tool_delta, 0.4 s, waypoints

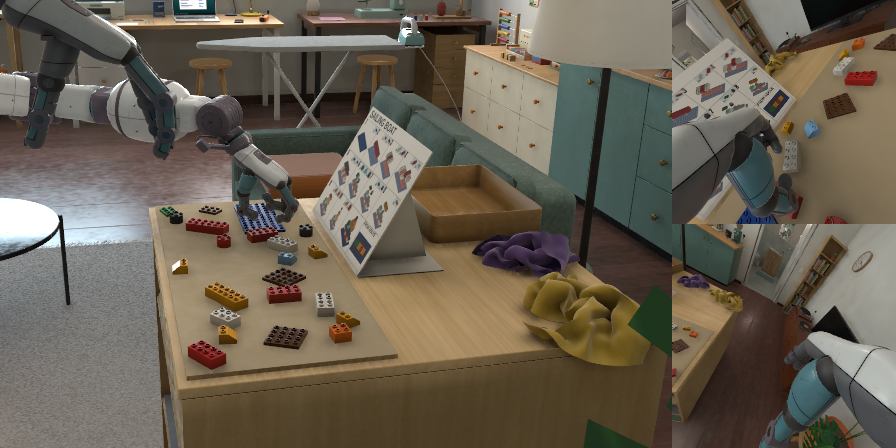R -259 252 953, -1 100 -1, 100 1 -1, 119, tips 21 -14 152, 30 130 154, 6 130 155. L -138 668 1826, 0 100 2, -97 -1 26, 23, tips 24 -28 133, 25 -88 135, 8 -54 93. Base. Camera 736, 1 35 94, 100 -2 0

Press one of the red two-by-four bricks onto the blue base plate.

R500500500500500500500t500500500 L610441498500501556500t500500500i500500500m500500500 B500500500
